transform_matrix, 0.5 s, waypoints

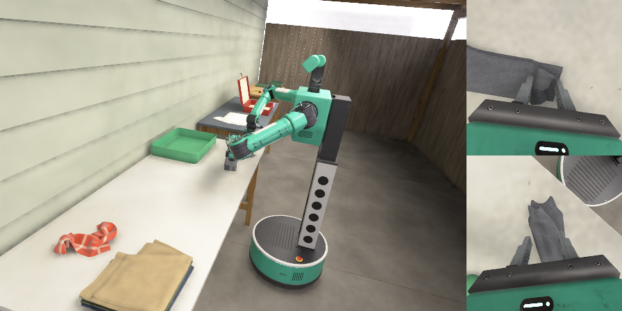R 442 -171 81, 0 0 -100, -73 68 0, 50. L 491 125 16, 0 -1 -100, -25 97 -1, 42. Base. Camera 76 1769 845, 22 -89 -40, -95 -28 10
right matrix: -0.678 -0.735 -0.002 0.442 -0.735 0.678 0.002 -0.171 0.000 0.003 -1.000 0.081; gripper: 0.050
left matrix: -0.967 -0.253 0.001 0.491 -0.253 0.967 -0.005 0.125 0.001 -0.005 -1.000 0.016; gripper: 0.042
base: 0.000 0.000 0.000

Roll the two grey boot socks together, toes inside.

left matrix: -0.967 -0.253 -0.007 0.491 -0.253 0.967 -0.010 0.124 0.009 -0.008 -1.000 0.013; gripper: 0.038
